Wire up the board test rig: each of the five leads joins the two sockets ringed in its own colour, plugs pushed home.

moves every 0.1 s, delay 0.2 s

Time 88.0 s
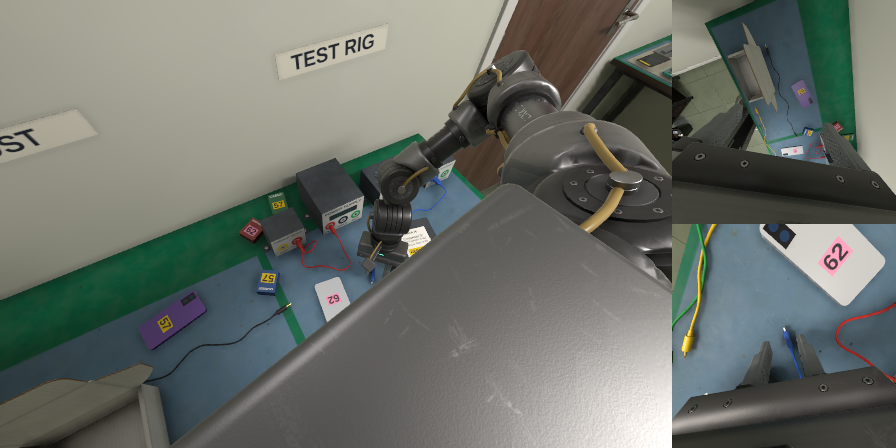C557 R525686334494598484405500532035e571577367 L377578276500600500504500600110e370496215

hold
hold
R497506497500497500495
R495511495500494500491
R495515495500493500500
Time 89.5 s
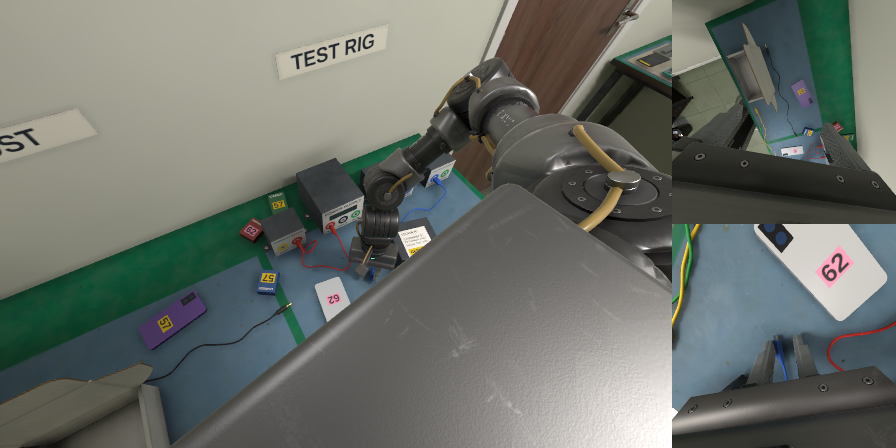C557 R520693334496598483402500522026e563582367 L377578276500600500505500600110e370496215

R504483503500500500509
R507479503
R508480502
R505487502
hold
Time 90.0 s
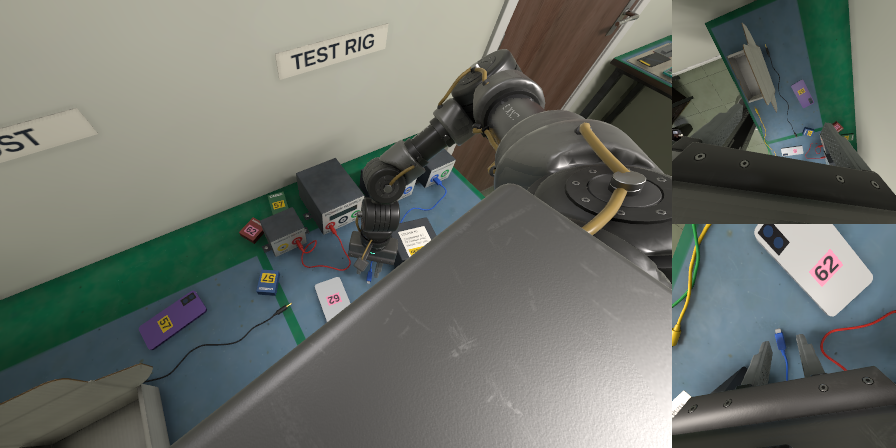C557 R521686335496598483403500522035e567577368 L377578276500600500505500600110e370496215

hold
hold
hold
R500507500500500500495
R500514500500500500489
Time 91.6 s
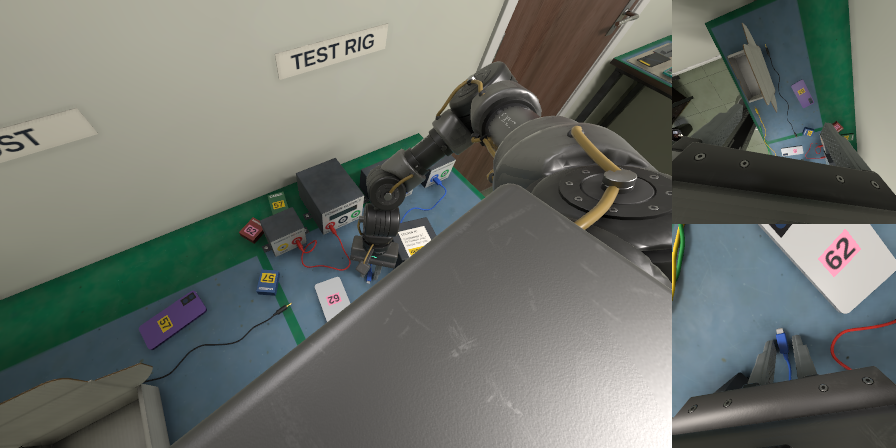C557 R522695335496598483402500522024e565583366 L377578276500600500504500600110e370496215

hold
hold
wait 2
R500486501e502489503
R501470502500501500500e508479505
R505455507501503500500e517469505
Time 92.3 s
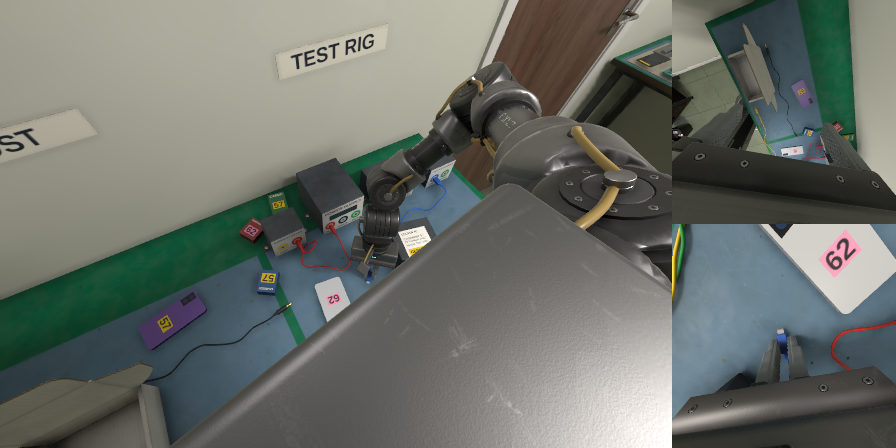C557 R522693335496598483403500522012e565582367 L377578276500600500505500600110e370496215

R511448512502507499500e525463503
R517447519502514498500
R522452525503521497500
R525457530503527497500
R527461532503531497500
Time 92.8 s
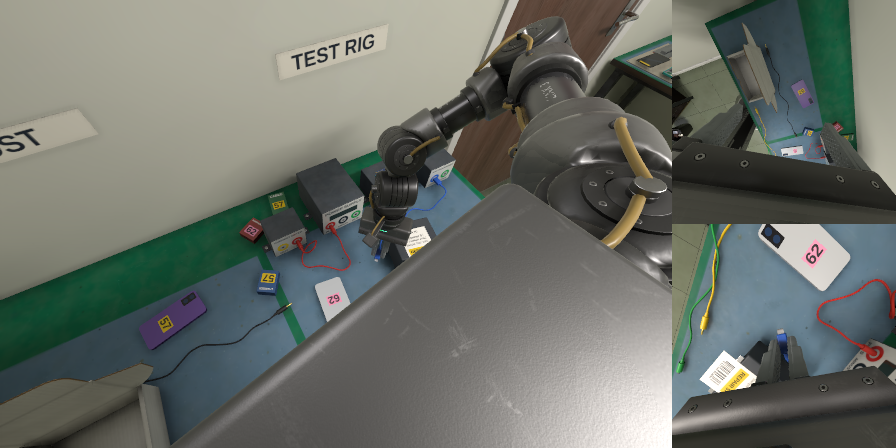C557 R528668343495599488409500541012e580564367 L377578276500600500504500600110e370496215

R527465532502534497500
R527467532503536497500
R527469533503537498500
R526471532503537499500
R526474532502538500500
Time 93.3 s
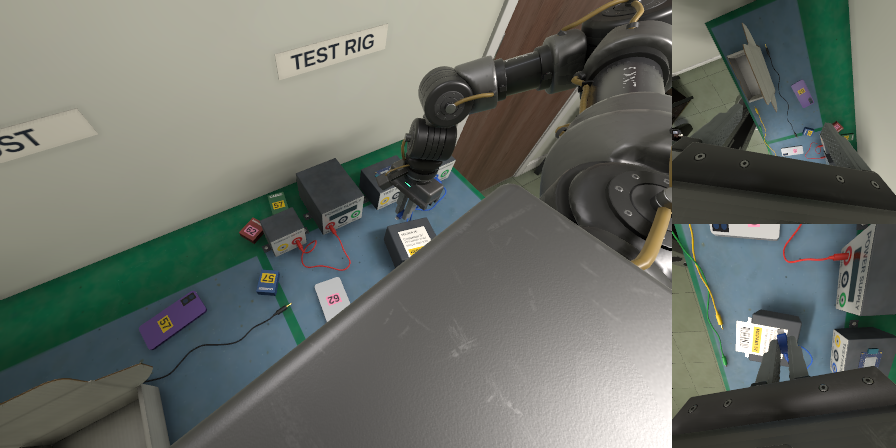C557 R542649360494600496450500586012e601554356 L377578276500600500504500600110e370496215

R526478532502539500500
R525485530502537500500
R523493528501534500500
R519503524501530501500
R517514521501528502500
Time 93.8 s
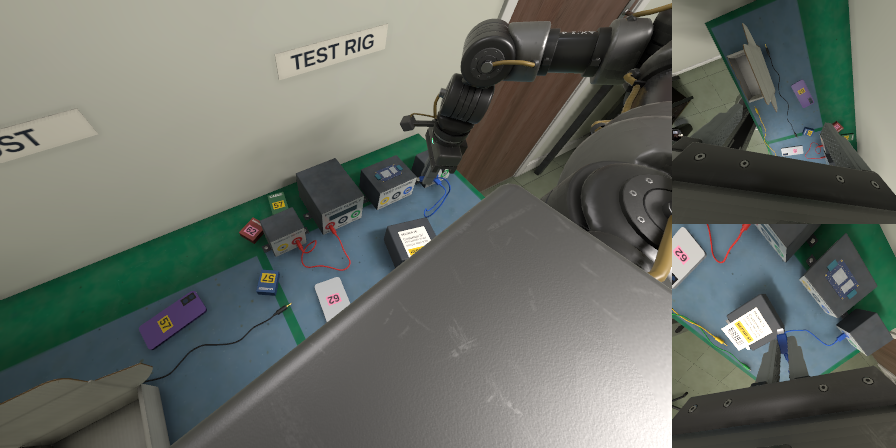C557 R555639376493600504515497599012e611553348 L377578276500600500504500600110e370496215

R514527517502528502500
R511539514502530502500
R508549511503531503500
R506555508503530504500e489508511
R505558507502528504500e484514512
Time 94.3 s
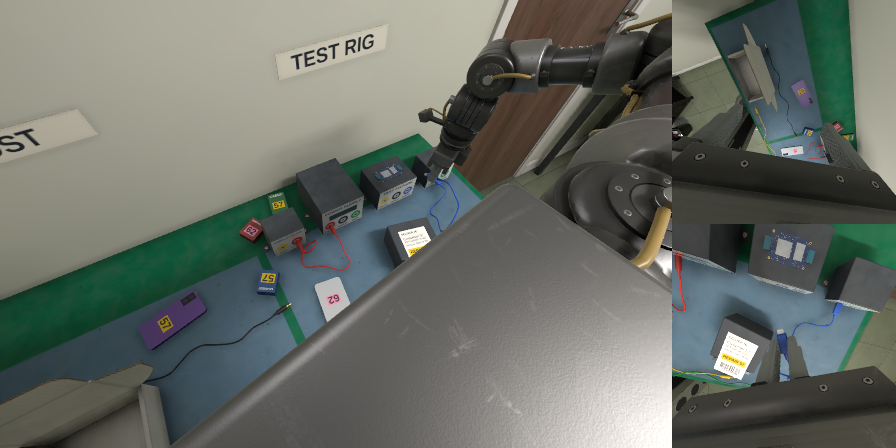C557 R562655385493599510564497576012e611556348 L377578276500600500504500600110e370496215

R503557509502524504500e478519516
R498555511502516503500e474523517
R492546517502509502500
R489530519
R488514519
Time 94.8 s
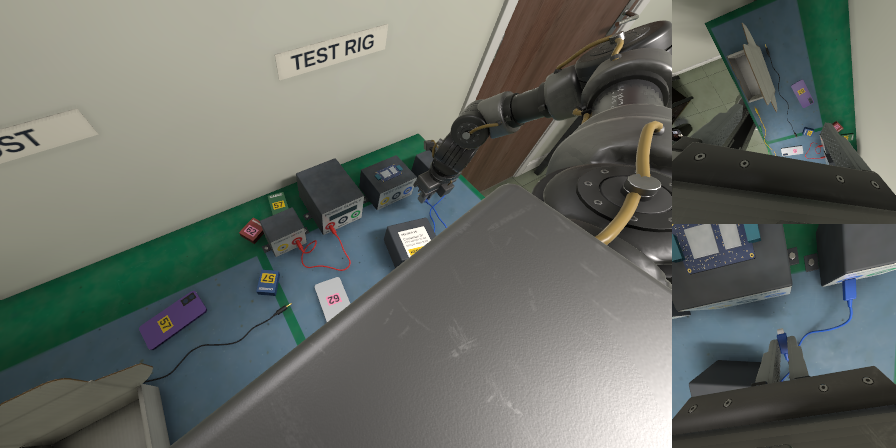C557 R563683391492598516588499548012e599566357 L377578276500600500504500600110e370496215

R492504512
hold
hold
hold
hold
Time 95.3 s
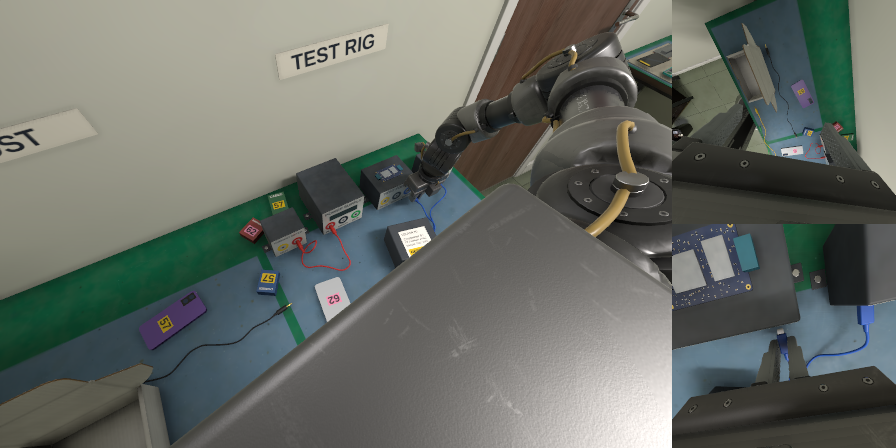C557 R560687397492598516588499547012e593569360 L377578276500600500504500600110e370496215

hold
hold
hold
hold
hold
hold
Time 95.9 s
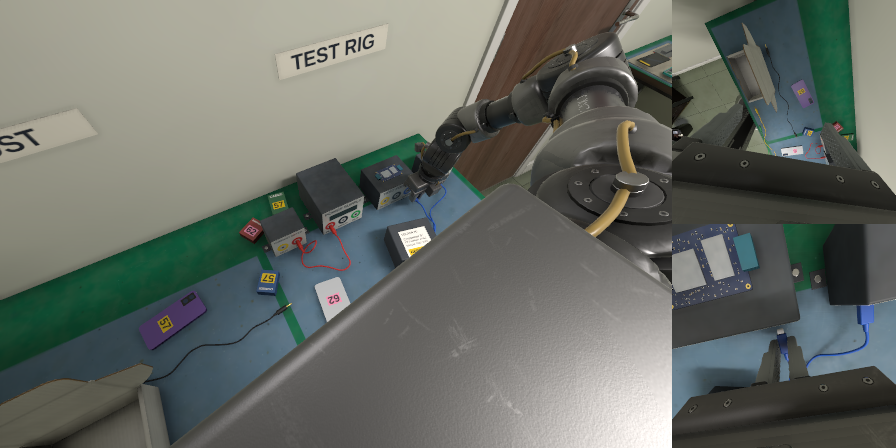C557 R560687397492598516588499548012e593569360 L377578276500600500505500600110e370496215

hold
R499499502
R498499504499500501500
R497499505
R497500505
R497500505
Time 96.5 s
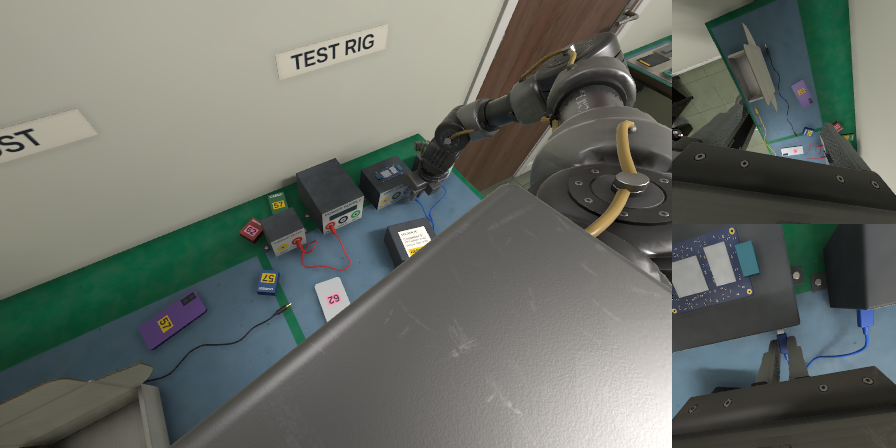C557 R559687398491598515588501548012e592569360 L377578276500600500505500600110e370496215

R498500504
R498499504
R497499506
R496500507
R494500509
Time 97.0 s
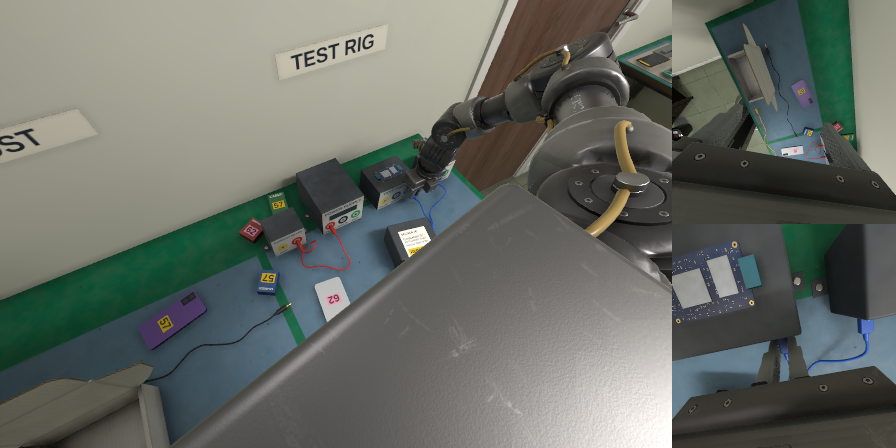C556 R558687400492599514588501548012e590570361 L377578276500600500505500600110e370496215

R493500511
R492500513 L499501502
R491500515
R491500515
R500502502500500500500 B500500500
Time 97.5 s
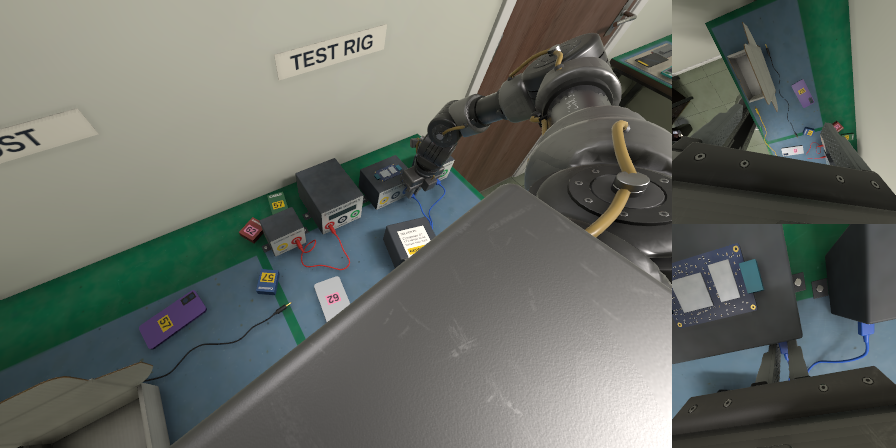C556 R557687401493599512588501548012e588570363 L377578276500600501505499600110e369496216

hold
hold
hold
R501502499 L501499500
hold
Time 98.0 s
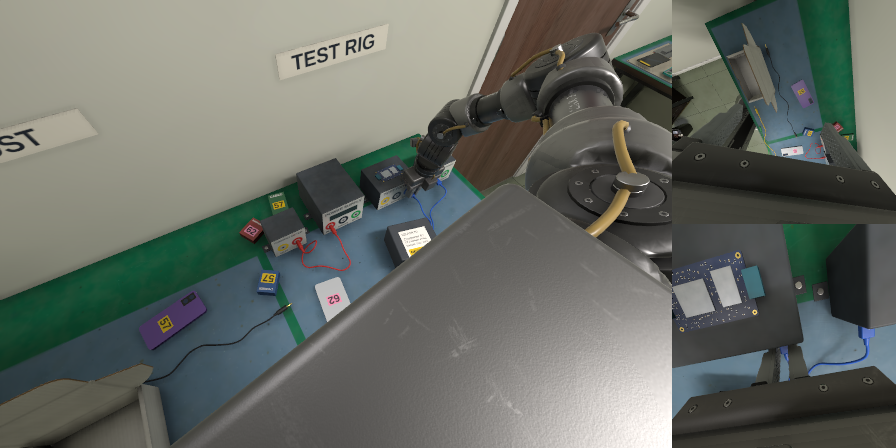C556 R558687401493599512588501548012e589570362 L377578276500600500504500600110e370496215

hold
R502501498
R502501497
L500500499
hold
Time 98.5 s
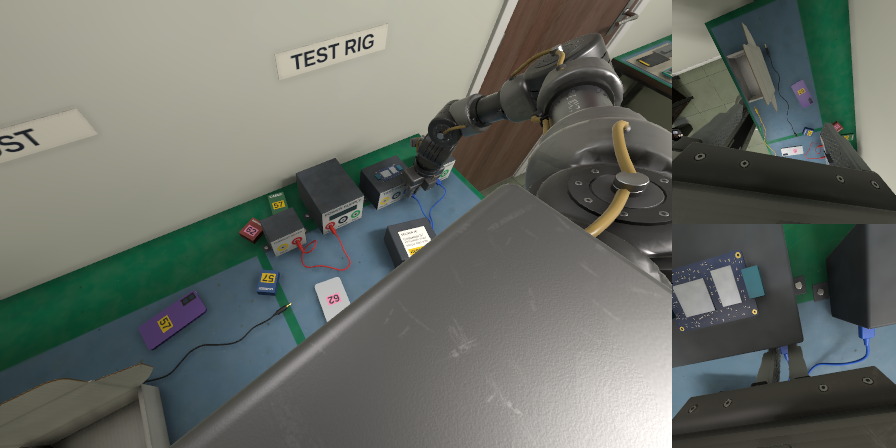C557 R558687401492599513588501548012e589570361 L377578276500600500504500600110e370496215

R502501497
hold
hold
R500500500500500500500
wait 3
R501500499500500500512
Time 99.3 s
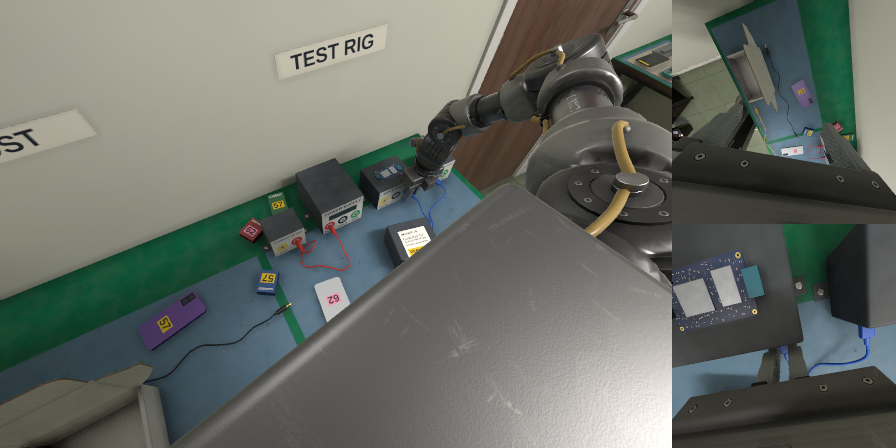C557 R557687401492599513588501548012e589570362 L377578276500600500505500600110e370496215

hold
hold
hold
R500498500
R502487495499500499500 L500500500
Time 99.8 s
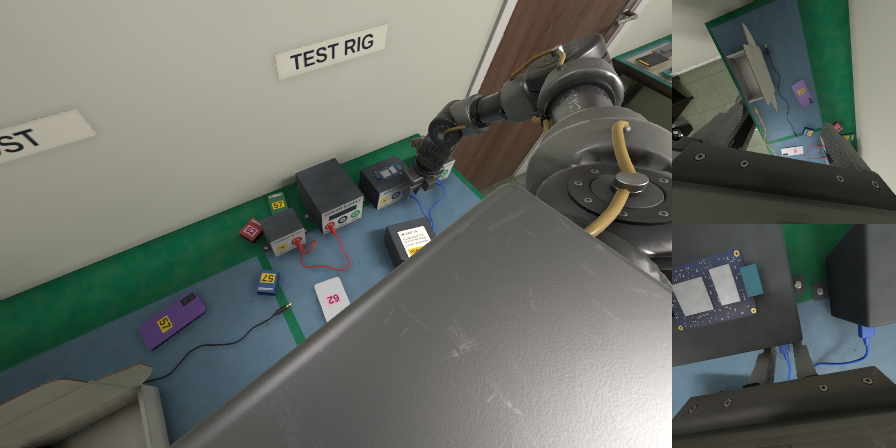C557 R557687400492599513588501548024e589570361 L377578276500600500504500600110e370496215

R503475490499499499500
R498467484500494499500
R491466479501486498500
R482474475501476496500
R474485474502468494500
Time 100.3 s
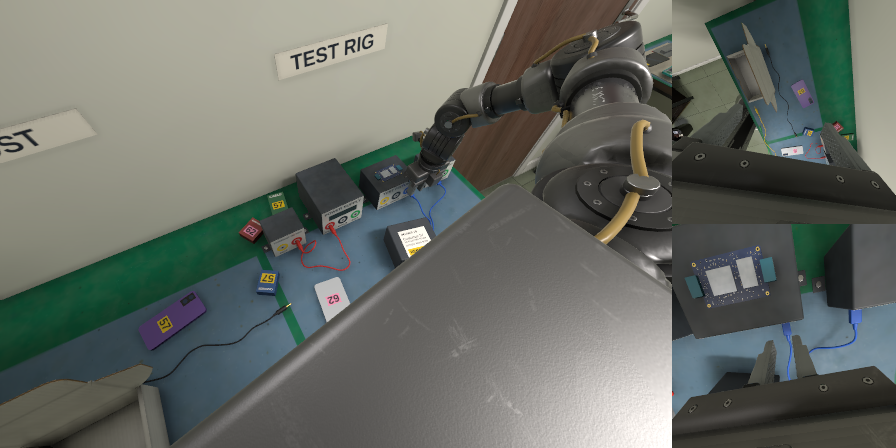C557 R556675394493599512583499556024e597563358 L377578276500600500505500600110e370496215

R468493473502462493500e484496510
R467497473502459493500e480497512
R469498473501457493500e475499513
R472499473501456492500
R473499474501456493500
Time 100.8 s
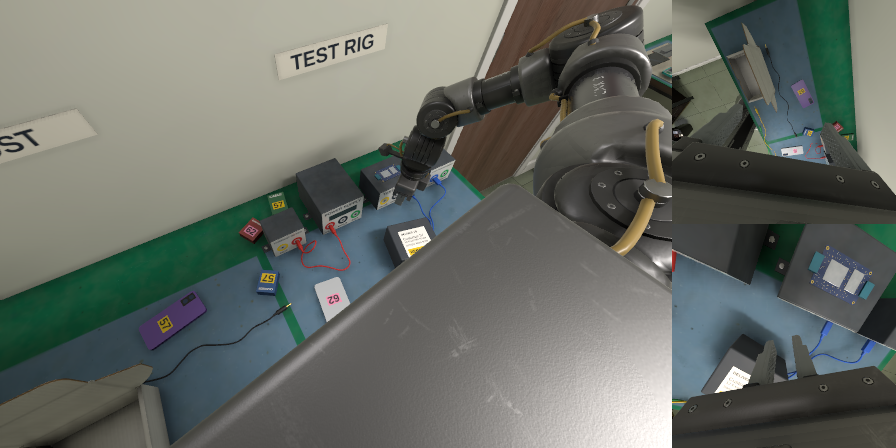C557 R541670380496599512527489596024e590561362 L377578276500600500504500600110e370496215

R473499475501455493503
R473500476501455493500
R474500478501455492500
R475500477500454492500
R475499477499455493500
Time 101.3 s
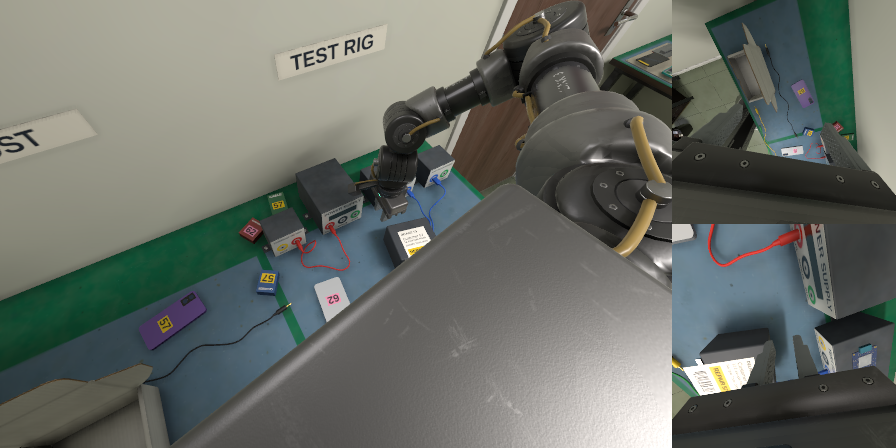C557 R525670366500599513439490579027e574563369 L377578276500600500505500600110e370496215

R475500478499455493500
R476500479499455493500
R475500478499454493503
R476500478499454492500
R475500477498454492500
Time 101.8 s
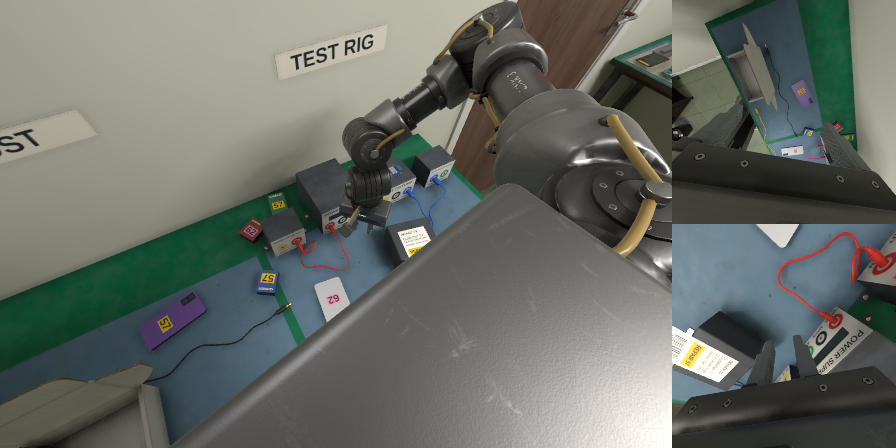C557 R514670356502599513401500516030e555565372 L377578276500600500504500600110e370496215

R475500477498455493500e455500499
R475500477497455493500e455499497
R474500477497455493500e455499495
R473500476497455493503e454500492
R473500475497456493500e454501489
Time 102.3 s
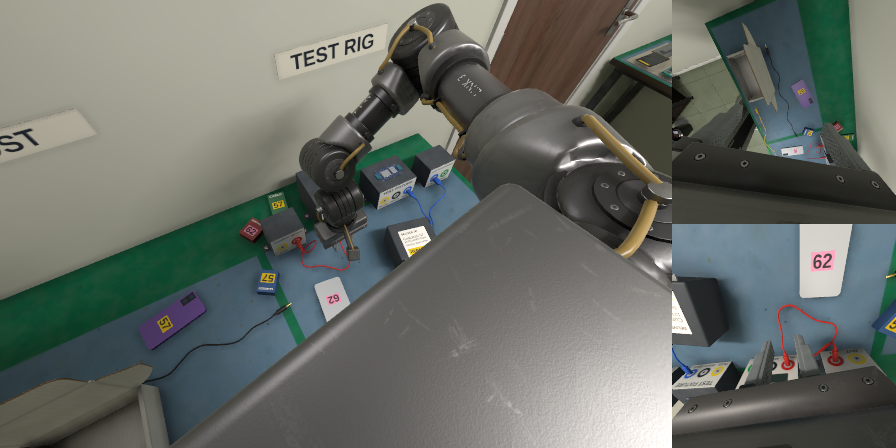C557 R500670344506599512423512437030e531565371 L377578276500600500505500600110e370496215

R472500474496456493500e454500486
R470500473495456493500e454499483
R469501472495457493500
R467503470495458494500
R465505468495460494500
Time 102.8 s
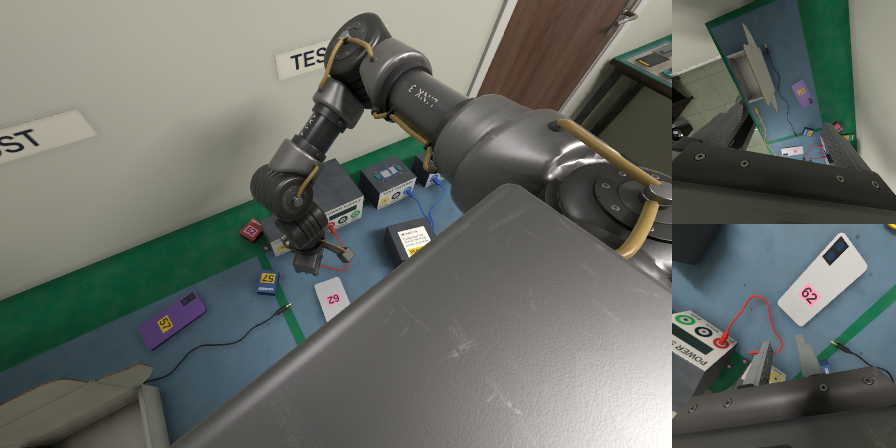C557 R485670330509599511495511401033e506565363 L377578276500600500504500600110e370496215

R463508467495463494500
R465516468496469495500
R469524472497476496500
R480528481498486498500
R491525492499495500500
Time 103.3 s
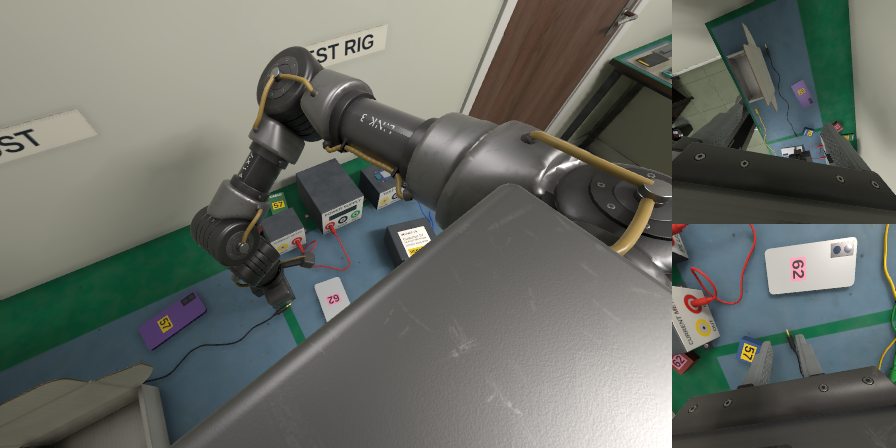C556 R467677313513599510554501416033e484572347 L377578276500600500504500600110e370496215

R498516498
R500506500
hold
hold
hold
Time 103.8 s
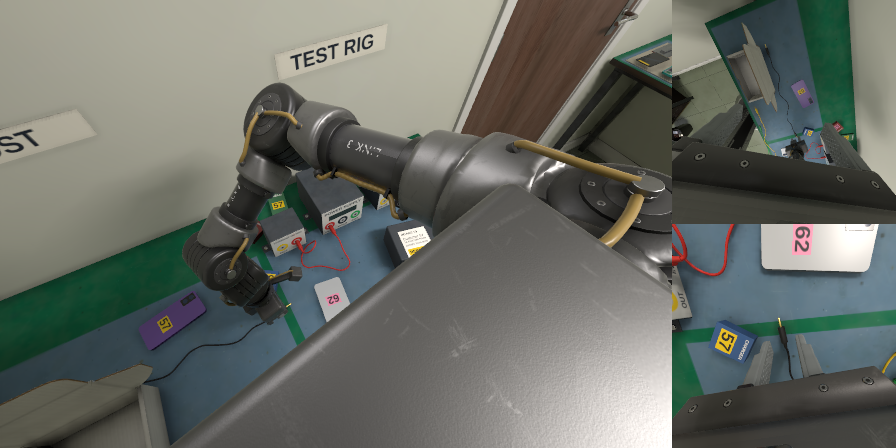C557 R464684311513599509558500419033e481577343 L377578276500600500505500600110e370496215

hold
R500507501500500500496
R500514502500500499490e505517498
R500520502e505522496
R500521501501500499500
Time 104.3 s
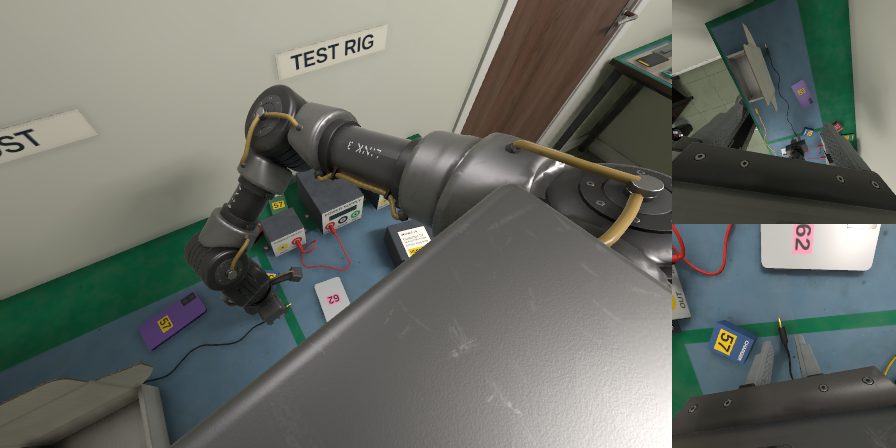C557 R464688312514599509558499419023e482580342 L377578276500600500505500600110e370496215

R500518500
R500512500
R500506500
hold
hold
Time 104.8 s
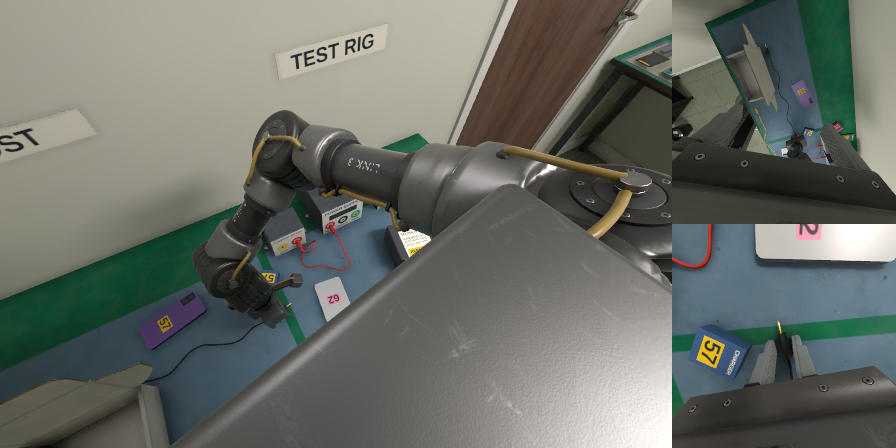C556 R464695312515598510558500419023e483587340 L377578276500600500505500600110e370496215

R500500500500500501477
hold
R500500501500500500500
hold
hold
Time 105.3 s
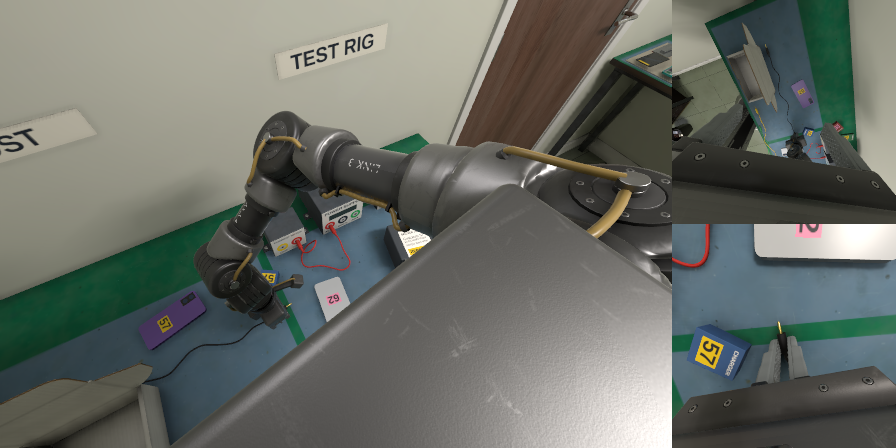C557 R464695312514598510558500419010e483587340 L377578276500600500505500600110e370496215

hold
R501485500
R503471502500502500500
R507468506501510501500
R512473510503519503500
R515480514504527505500
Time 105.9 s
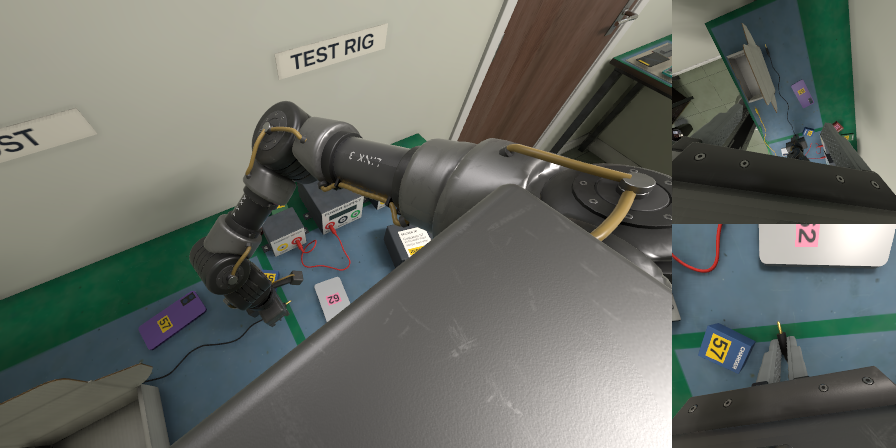C557 R464687312514599510556501417010e484580344 L377578276500600500505500600110e370496215

R518487516504532505500
R519492517505539506500
R520495518506544507500
R519498517505546507500
R518499517505547508500
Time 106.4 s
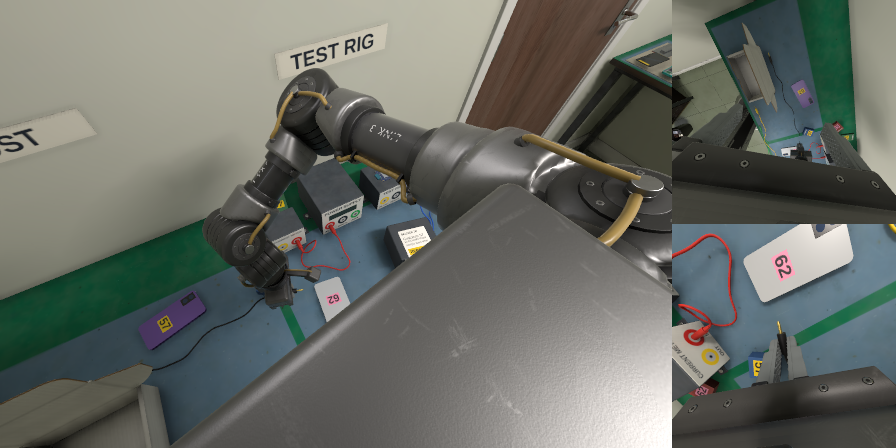C557 R473679320510599511501511401010e497578355 L377578276500600500505500600110e370496215

R517499515505547508500e527502514
R517499515504547508500e526501512
R516499514504547508500
R515499514503548508500
R514499514503547508500
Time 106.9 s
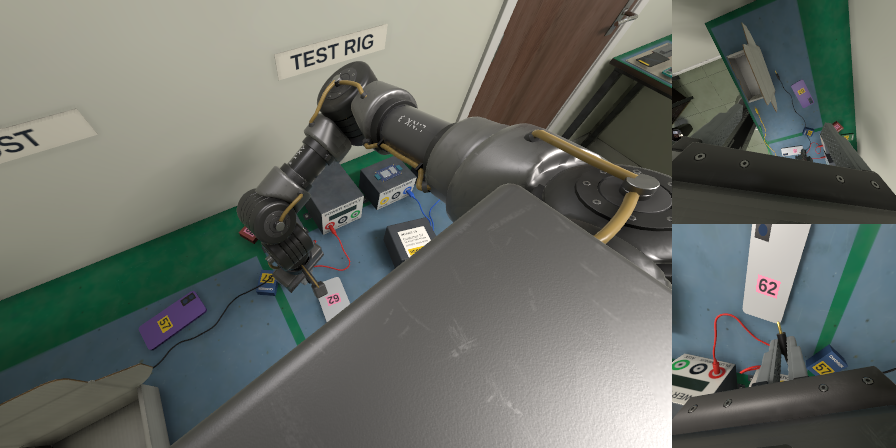C557 R482679329506599512424512436010e512580362 L377578276500600500504500600110e370496215

R515500513502547508500
R515500513502547508500
R515500514502548508500e528501507
R515500513502547508500e527501506
R514500512501547509500e529501505
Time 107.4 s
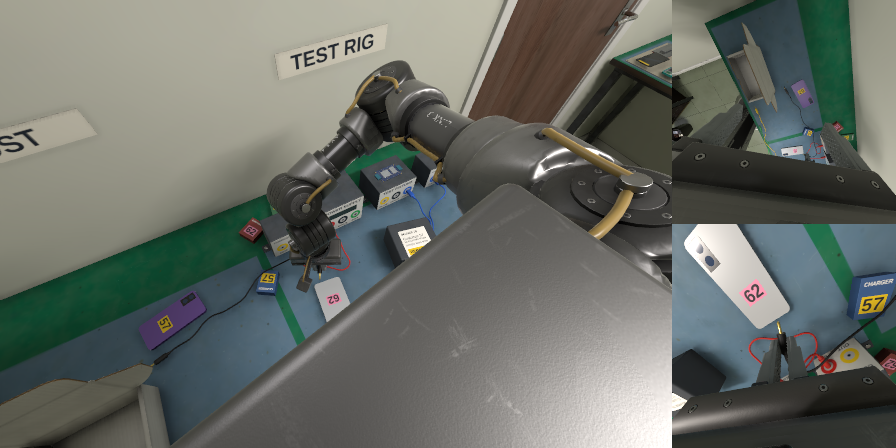C557 R490678336502599513402500517010e527582366 L377578276500600500505500600110e370496215

R514500513500547509500
R515500514500548509500
R515500513500547509500
R514500513499547509500
R515500513499547509500e529498501
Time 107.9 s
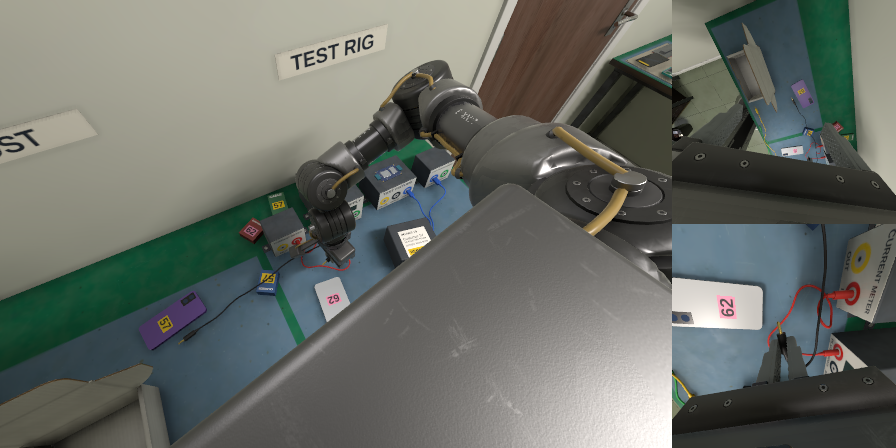C557 R498678343498599514451486586010e544584368 L377578276500600500504500600110e370496215

R515500514499547508500
R516500515498546508500
R517500515497547509500
R517501515498545509500
R516501515498542508500
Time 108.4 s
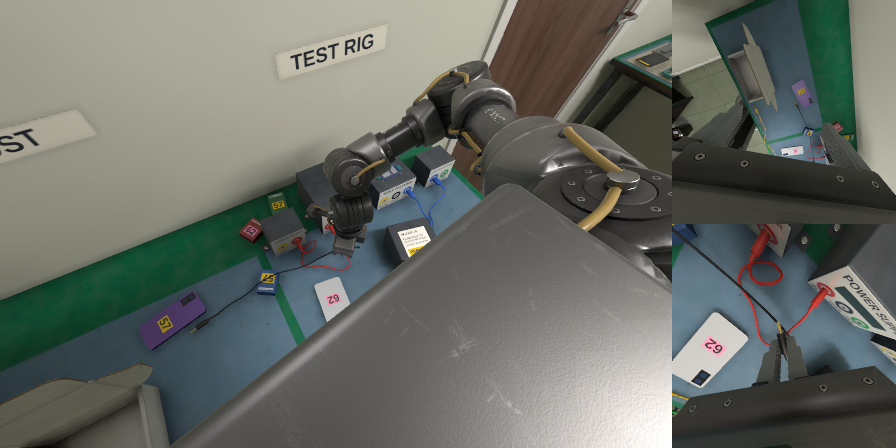C557 R506678350495599515535488593010e560583367 L377578276500600500505500600110e370496215

R514504515498535507500
R509507514498528506500e517499496
R503516516499518504500
R497522518499509502500
R492519519
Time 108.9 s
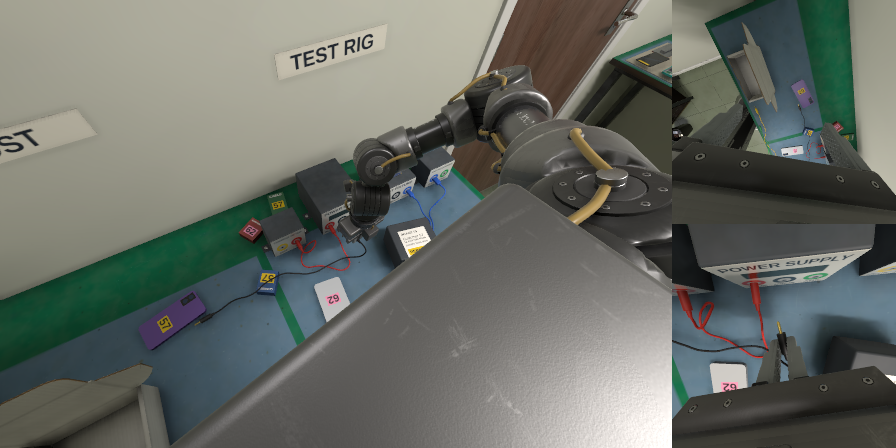C557 R513681358492598516585499552010e570583365 L377578276500600500504500600110e370496215

R490510519500501500500
R493504512
hold
R500499500
hold
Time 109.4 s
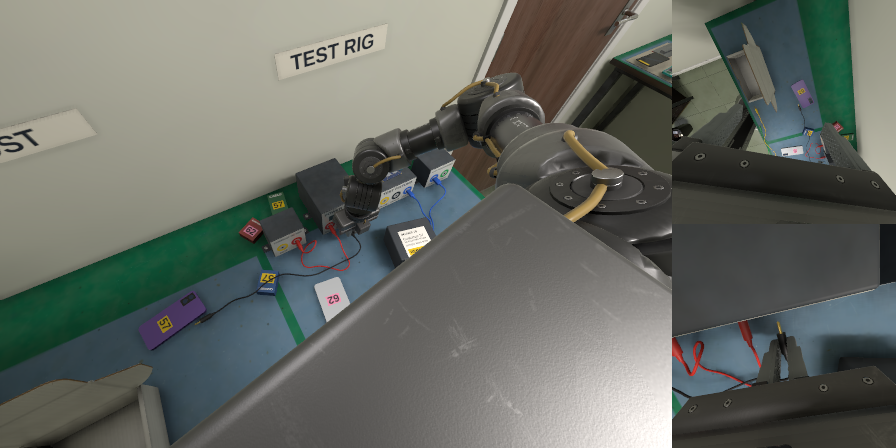C557 R509688366492599515588500547010e567586365 L377578276500600500504500600110e370496215

hold
hold
hold
R500500500
hold
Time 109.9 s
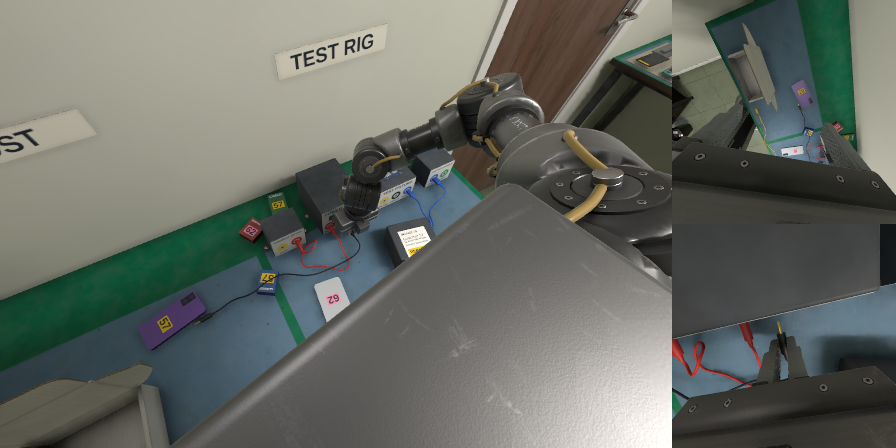C557 R509688367492599515588500548010e567586365 L377578276500600500505500600110e370496215

R500500501
R499500503
R497500505
R497500505
R497500505
R498499505
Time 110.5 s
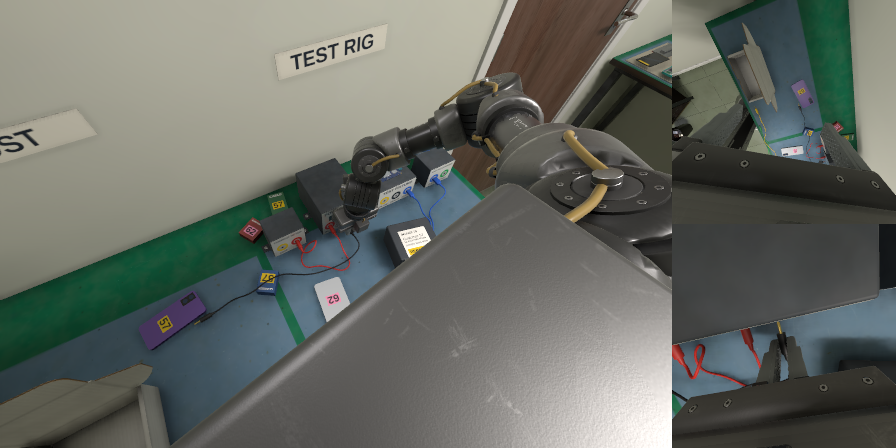C557 R509688368492599515588500548010e567586365 L377578276500600500505500600110e370496215

R498499505
R497500505
R497500505501500501500
R497500506
R497500507
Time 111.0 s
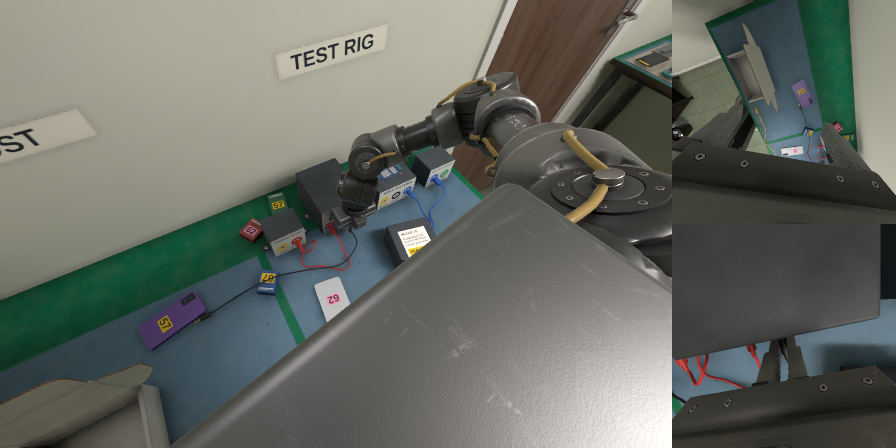C556 R507688371492599515588500548010e566586365 L377578276500600500504500600110e370496215

R496500508
R496500508
R496500508
R495500510
R494500512
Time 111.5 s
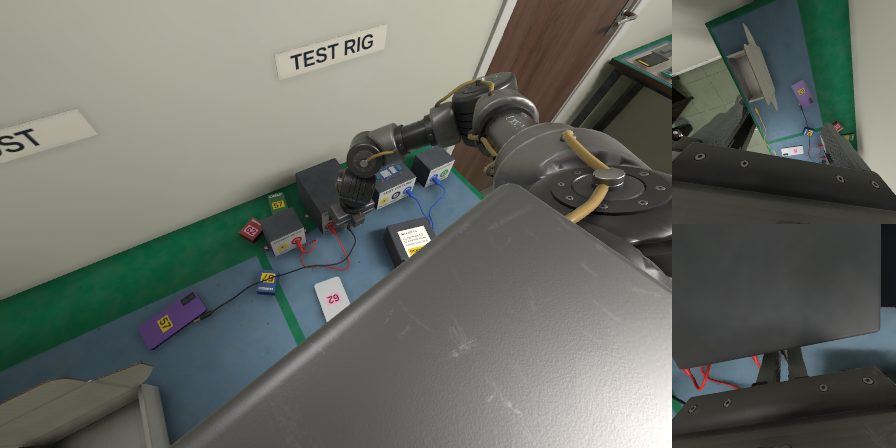C556 R506688372492599515588500548010e565586366 L377578276500600500504500600110e370496216

R494500513
R494500512
R493500514
R492500516e493497502
R499501502501500500500e502500500
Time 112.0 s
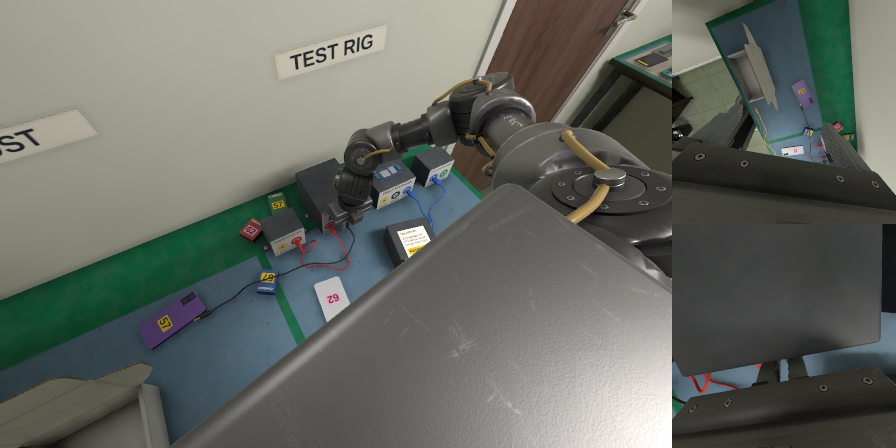C556 R506688374492599513587500548011e563586367 L377578276500600501505499600110e369496216

R500500500502501501500
hold
R500500500
hold
L500500500
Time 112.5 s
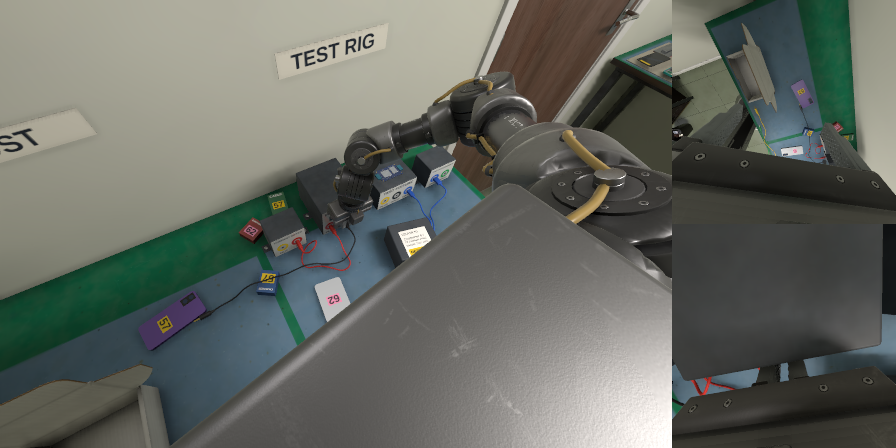C557 R506687373492599514588500548010e564586365 L377578276500600500505500600110e370496214

R500500501501500500500
R501499500
R501499499501500501500
hold
hold
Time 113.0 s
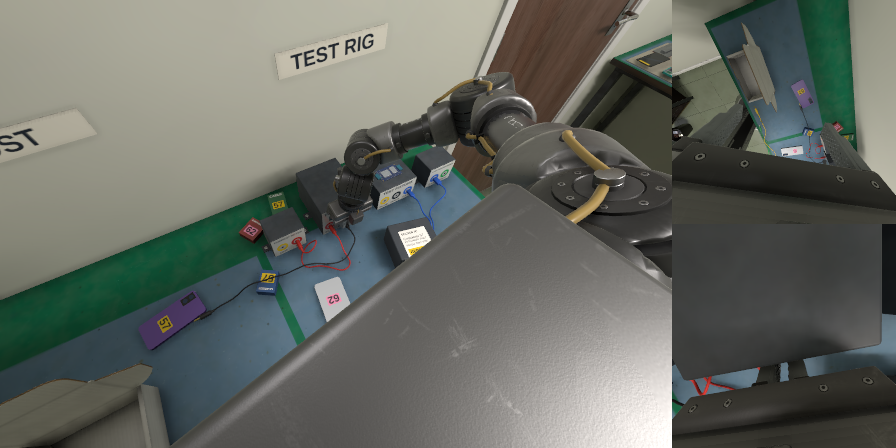C557 R506687373492599515588500548010e565586365 L377578276500600500505500600110e370496215

hold
R500500500
hold
hold
hold
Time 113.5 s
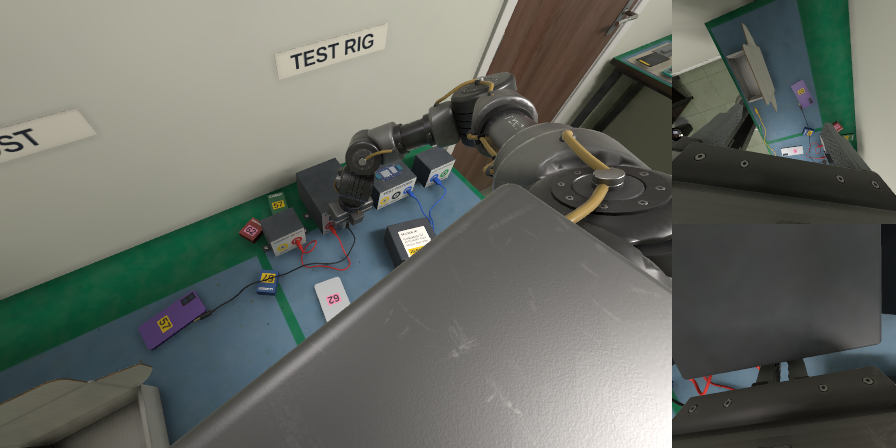C557 R506688373491598515588500548010e565586365 L377578276500600500505500600110e370496215

R501500499500500500513
hold
hold
hold
R500498500
